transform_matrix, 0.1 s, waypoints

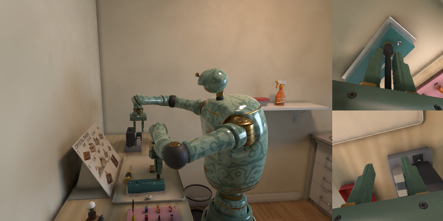R 529 -345 184, 0 0 -100, 100 -1 0, 40. L 420 74 98, 1 0 -100, -47 88 0, 16. Base. Camera 472 1038 605, -9 -98 -20, -100 9 0
right matrix: 0.012 1.000 -0.004 0.529 1.000 -0.012 0.002 -0.345 0.002 -0.004 -1.000 0.184; gripper: 0.040
left matrix: -0.884 -0.468 0.007 0.420 -0.468 0.884 0.004 0.074 -0.008 0.000 -1.000 0.098; gripper: 0.016
base: 0.000 0.000 0.000

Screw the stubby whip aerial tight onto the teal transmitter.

right matrix: 0.014 1.000 0.004 0.529 1.000 -0.014 0.003 -0.345 0.003 0.003 -1.000 0.184
left matrix: -0.331 -0.944 0.007 0.421 -0.944 0.331 0.006 0.075 -0.008 -0.004 -1.000 0.098
